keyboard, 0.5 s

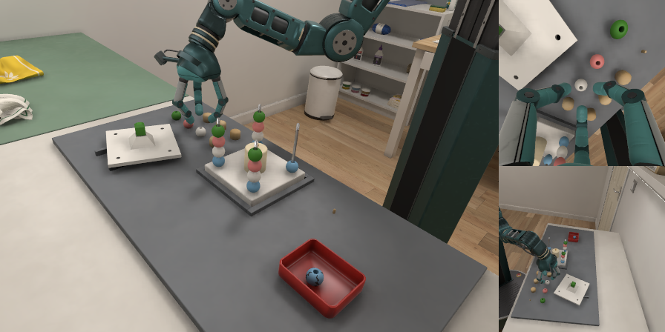R -96 358 740, 1 100 0, 74 0 68, 39, tips 0 -27 152, 25 14 153, -24 14 152. Base. Camera 429, 3 56 83, 100 -5 0

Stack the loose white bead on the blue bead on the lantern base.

> f6 e1 x1
